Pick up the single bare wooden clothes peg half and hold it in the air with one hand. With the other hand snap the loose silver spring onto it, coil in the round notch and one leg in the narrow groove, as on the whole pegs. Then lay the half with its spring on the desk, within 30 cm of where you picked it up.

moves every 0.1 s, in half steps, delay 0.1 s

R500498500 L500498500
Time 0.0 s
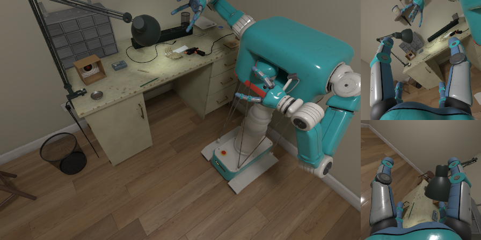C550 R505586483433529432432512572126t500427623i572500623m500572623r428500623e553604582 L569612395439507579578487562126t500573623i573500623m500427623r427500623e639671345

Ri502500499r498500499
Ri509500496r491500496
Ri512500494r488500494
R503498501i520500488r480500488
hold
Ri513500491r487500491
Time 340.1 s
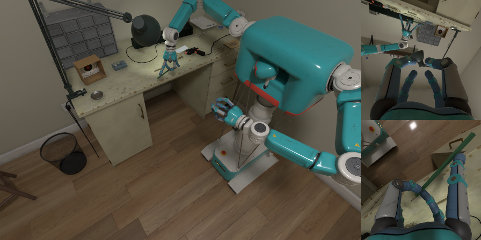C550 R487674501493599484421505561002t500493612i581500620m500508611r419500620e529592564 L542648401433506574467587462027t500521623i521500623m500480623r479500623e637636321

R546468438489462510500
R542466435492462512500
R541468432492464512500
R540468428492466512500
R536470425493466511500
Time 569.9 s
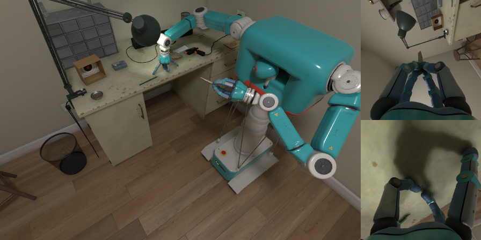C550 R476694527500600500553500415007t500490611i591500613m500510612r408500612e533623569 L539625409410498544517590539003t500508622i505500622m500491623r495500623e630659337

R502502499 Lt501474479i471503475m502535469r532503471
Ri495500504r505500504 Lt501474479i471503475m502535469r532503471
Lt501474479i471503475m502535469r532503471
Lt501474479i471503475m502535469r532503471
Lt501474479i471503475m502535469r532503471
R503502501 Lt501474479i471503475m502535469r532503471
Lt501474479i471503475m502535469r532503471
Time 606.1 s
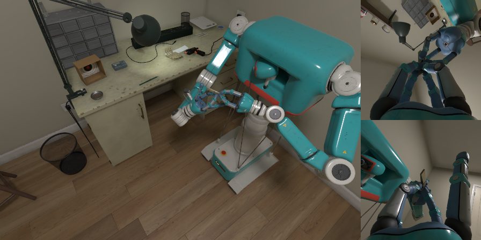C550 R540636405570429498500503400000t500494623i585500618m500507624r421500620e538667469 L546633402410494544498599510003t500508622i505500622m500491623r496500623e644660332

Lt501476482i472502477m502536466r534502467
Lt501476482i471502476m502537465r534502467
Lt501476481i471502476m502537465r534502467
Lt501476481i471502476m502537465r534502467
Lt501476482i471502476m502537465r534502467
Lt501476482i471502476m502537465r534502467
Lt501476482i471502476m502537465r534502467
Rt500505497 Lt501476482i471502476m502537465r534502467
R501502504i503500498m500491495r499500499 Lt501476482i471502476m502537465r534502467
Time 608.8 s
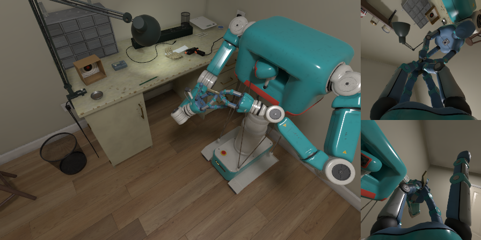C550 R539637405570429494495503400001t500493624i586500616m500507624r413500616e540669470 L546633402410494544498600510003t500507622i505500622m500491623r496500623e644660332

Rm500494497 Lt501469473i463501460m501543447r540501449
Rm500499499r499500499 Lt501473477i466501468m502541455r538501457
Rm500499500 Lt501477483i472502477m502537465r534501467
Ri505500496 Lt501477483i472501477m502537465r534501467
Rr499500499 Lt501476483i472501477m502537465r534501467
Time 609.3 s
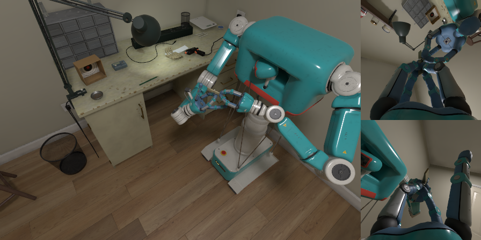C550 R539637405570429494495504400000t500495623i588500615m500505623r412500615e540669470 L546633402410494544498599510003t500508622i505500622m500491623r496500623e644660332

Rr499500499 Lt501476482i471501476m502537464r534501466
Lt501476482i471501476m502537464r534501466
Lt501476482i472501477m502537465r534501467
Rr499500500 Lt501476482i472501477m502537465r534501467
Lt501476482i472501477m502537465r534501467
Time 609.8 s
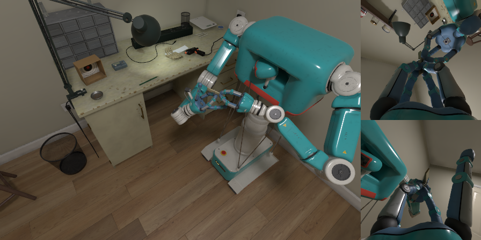C550 R539637405570429494495504400000t500495623i590500614m500505623r411500614e540669470 L546633402410494544498599510003t500508622i505500622m500491623r495500623e644660332

Lt501476482i472501477m502537465r534501467
Lt501476482i472501477m502537465r534501467
Lt501476482i472501477m502537465r534501467
Lt501476482i472501477m502537465r534501467
Rr500500499 Lt501476482i472501477m502537465r534501467
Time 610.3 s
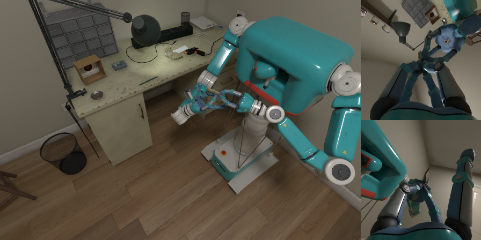C550 R539637405570429494495504400000t500495623i590500614m500505623r410500614e540669470 L546633402410494544498599510003t500508622i505500622m500491623r495500623e644660332

Lt501476482i472501477m502537465r534501467
Lt501476482i472501477m502537465r534501467
Rr499500500 Lt501476482i472501477m502537465r534501467
Lt501476482i472501477m502537465r534501467
Lt501476482i472501477m502537465r534501467
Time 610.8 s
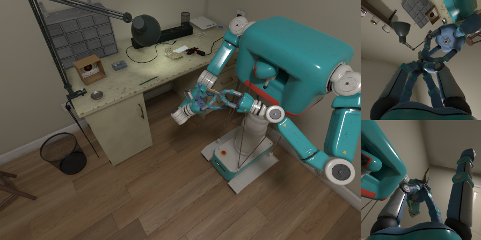C550 R539637405570429494495504400000t500495623i590500614m500505623r409500613e540669470 L546633402410494544498599510003t500508622i505500622m500491623r495500623e644660332

Rr501500500 Lt501476482i472501477m502537465r534501467
Rr498500498 Lt501476482i472501477m502537465r534501467
Rr498500498 Lt501476482i472501477m502537465r534501467
Rr500500499 Lt501476482i472501477m502537465r534501467
Rr501500501 Lt501476482i472501477m502537465r534501467
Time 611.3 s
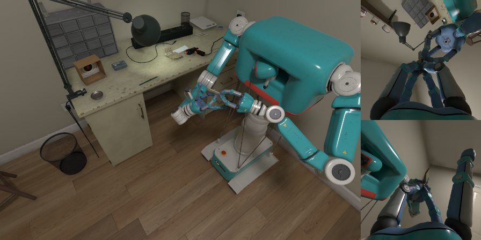C550 R539637405570429494495504400000t500495623i590500614m500505623r409500613e540669470 L546633402410494544498599510003t500508622i505500622m500491623r495500623e644660332

Lt501476482i472501477m502537465r534501467
Lt501476482i472501477m502537465r534501467
Rr501500501 Lt501476482i472501477m502537465r534501467
Lt501476482i472501477m503537464r534501467
Lt501476482i472501477m503537464r534501467
Lt501476482i472501477m503537464r534501467
Lt501476482i472501477m503537465r534501467
Lt501476482i472501477m503537464r534501467
Lt501476482i472501477m503537464r534501467
Lt501476482i472501477m503537464r534501467
Lt501476482i472501477m503537464r534501467
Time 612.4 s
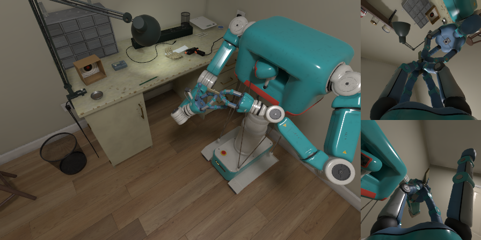C550 R539637405570429494495504400000t500495623i591500613m500505623r410500614e540669470 L546633402410494544498599510003t500508622i505500622m500491623r495500623e644660332

Lt501476482i472501477m503537464r534501467
Ri502500498 Lt501476482i472501477m503537464r534501467
Rt500501499i503500498m500498499r499500499 Lt501476482i472501477m503537464r534501467
Rt500497500i503500497m500502500r497500497 Lt501476482i472501477m503537464r534501467
Rt500494500m500506500r494500495 Lt501476482i472501477m503537464r534501467
Rt500493501i504500496m500507501r494500495 Lt501476482i472501477m503537464r534501467
Ri504500497 Lt501476482i472501477m503537464r534501467
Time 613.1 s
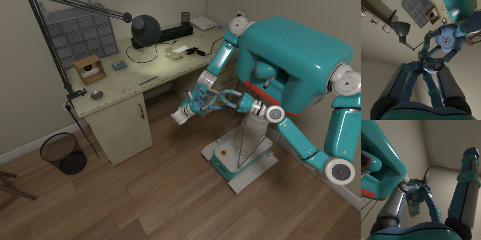C550 R539637405570429494495504400005t500490623i593500611m500509623r406500610e540669470 L546633402410494544498599510003t500508622i505500622m500491623r495500623e644660332

Rt500498500 Lt501476482i472501477m503537464r534501467
Lt501476482i472501477m503537464r534501467
Rm500501500 Lt501476482i472501477m503537464r534501467
Lt501476482i472501477m503537464r534501467
Lt501476482i472501477m503537464r534501467
Lt501476482i472501477m503537464r534501467
Lt501476482i472501477m503537464r534501467
Lt501476482i472501477m503537464r534501467
Lt501476482i472501477m503537464r534501467
Lt501476482i472501477m503537464r534501467
R501496502 Lt501476482i472501477m503537464r534501467
R501494502 Lt501476482i472501477m503537464r534501467
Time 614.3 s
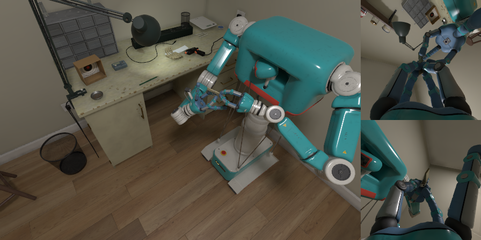C550 R539637405570429494495504400011t500488623i596500608m500512624r404500609e540669470 L546633402410494544498599510003t500508622i505500622m500491623r495500623e644660332

Lt501476482i472501477m503537464r534501467
R502494499 Lt501476482i472501477m503537464r534501467
R502496499 Lt501476482i472501477m503537464r534501467
Lt501476482i472501477m503537464r534501467
Lt501476482i472501477m503537464r534501467
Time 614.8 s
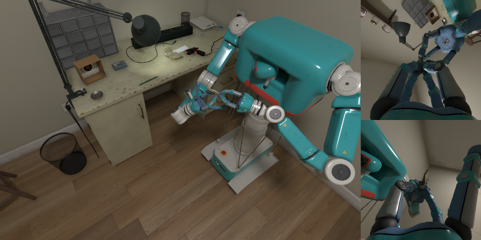C550 R539636405570429494495504400011t500488623i596500608m500512624r404500609e540669470 L546633402410494544498599510003t500508622i505500622m500491623r495500623e644660332

Lt501476482i472501477m503537464r534501467
Lt501476482i472501477m503537464r534501467
Lt501476482i472501477m503537464r534501467
Lt501476482i472501477m503537464r534501467
Lt501476482i472501477m503537464r534501467
Lt501476482i472501477m503537464r534501467
Lt501476482i472501477m503537464r534501467
R501496502500498500500 Lt501476482i472501477m503537464r534501467
R497496503 Lt501476482i472501477m503537464r534501467
R495496504499498498500 Lt501476482i472501477m503537464r534501467
R491496505 Lt501476482i472501477m503537464r534501467
R493496505498498501500 Lt501476482i472501477m503537464r534501467
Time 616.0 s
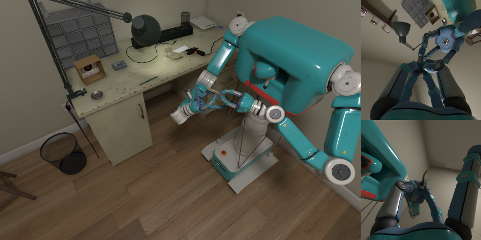C550 R538636405570428495496503400011t500488623i596500608m500512624r404500609e539668470 L546633402410494544498599510003t500508622i505500622m500491623r495500623e644660332

R495496504 Lt501476482i472501477m503537464r534501467
R496498501500498500500 Lt501476482i472501477m503537464r534501467
Lt501476482i472501477m503537464r534501467
Lt501476482i472501477m503537464r534501467
Lt501476482i472501477m503537464r534501467
Lt501476482i472501477m503537464r534501467
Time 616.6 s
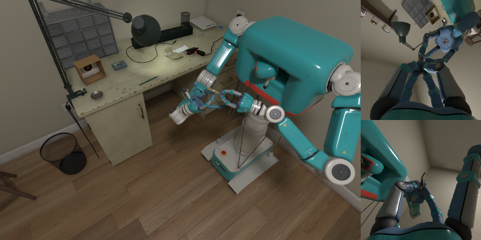C550 R537636406570429496498503400011t500488623i596500608m500512624r404500609e538667469 L546633402410494544498599510003t500508622i505500622m500491623r495500623e644660332

Lt501476482i472501477m503537464r534501467
Lt501476482i472501477m503537464r534501467
Lt501476482i472501477m503537464r534501467
Rm500498499 Lt501476482i472501477m503537464r534501467
R501496502t500505500m500494499 Lt501476482i472501477m503537464r534501467
R500496504500498500500m500494500 Lt501475482i472501477m503537464r534501467
Lt501475482i472501477m503537464r534501467
Rt500505500m500495500 Lt501476481i472501477m503537464r534501467
Rt500503498i499500501m500495497r501500501 Lt501475481i472501477m503537464r534501467
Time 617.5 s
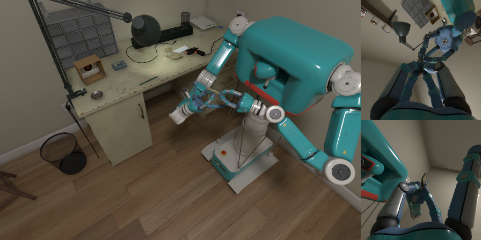C550 R537636406570429497499503400003t500492624i596500608m500508624r404500609e538667469 L546633402410494544498599510003t500508623i505500622m500491623r495500623e644660332

Ri497500502m500494496r504500504 Lt501475481i472501477m503537464r534501467
Rt500505497i496500503m500491495r505500504 Lt501475481i472501477m503537464r534501467
Ri496500503m500493497r505500504 Lt501475481i472501477m503537464r534501467
Ri495500504 Lt501475481i472501477m503537464r534501467
Rt500505498r504500503 Lt501475481i472501477m503537464r534501467
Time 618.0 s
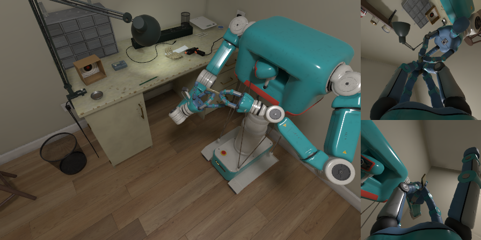C550 R537636406570429497499503400001t500493623i592500612m500507624r409500613e538667469 L546633402410494544498600510003t500508622i505500622m500491623r495500623e644660332

Ri495500503r504500503 Lt501475481i472501477m503537464r534501467
Lt501475481i472501477m503537464r534501467
Lt501475481i472501477m503537464r534501467
R500498500500492500500 Lt501475481i472501477m503537464r534501467
R502498499500484500500 Lt501475481i472501477m503537464r534501467
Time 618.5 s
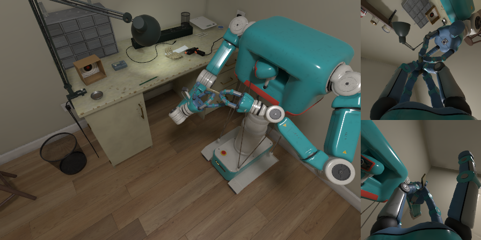C550 R537636406570429499501503400001t500493623i587500615m500507624r413500616e538666468 L546633402410494544498600510003t500508622i505500622m500491623r495500623e644660332

R506496498498482501500 Lt501475481i472501477m503537464r534501467
R508496499500484500500e483478487 Lt501475481i472501477m503537464r534501467
R508496499500490500500e482484498 Lt501475481i472501477m503537464r533501467
R506498498e497494497 Lt501475481i472501477m503537464r533501467
R509496497e509502495 Lt501475481i472501477m503537464r533501467
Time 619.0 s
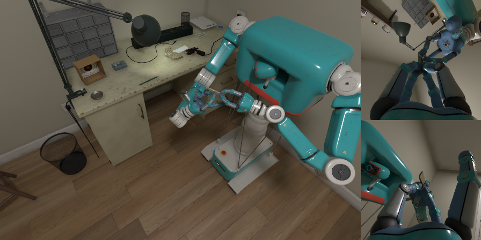C550 R538636406570429506512503401001t500493623i587500615m500507624r413500616e535662465 L546633402410494544498599510003t500508622i505500622m500491623r495500623e644660332

R511496496e511504496 Lt501475481i472501477m503537464r533501467
R510498498500506500500e512514504 Lt501474479i470501474m503538461r535501464
R509498501500514500500e516526515 Lt501471476i466501469m502540455r537501459
R505498502501522502500e516532526 Lt501469472i464501463m502542449r539501452
R503500503501526502500 Lt501468470i463501460m502542446r540501449
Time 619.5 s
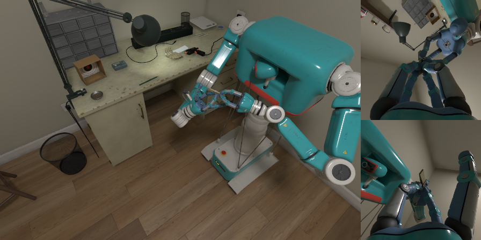C550 R539636405570429500502503400001t500493623i587500615m500507624r413500616e539666468 L547633402410494544498599510003t500508622i505500622m500491623r496500623e644660332

R503502503501524502500 Lt501468470i463501460m502542446r540501449
R503502503500516500500i500500501m500492496r501500500 Lt501469471i463501460m502542446r540501449
R503500501500508500500 Lt501469472i463501460m502543446
Lt501469472i463501460m502543446
R501500502 Lt501469472i463501460m502543446
